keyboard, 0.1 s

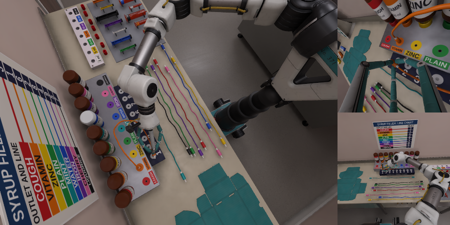R -23 690 19, 9 75 -66, -24 66 72, 9, tips 0 -8 198, 11 5 199, -12 6 199. Base. Camera 784, 6 96 26, 100 -7 0

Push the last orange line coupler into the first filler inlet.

> d5 r2 s1 i2 q4 j7 x9 thumb 0 -1 0 index 0 1 0
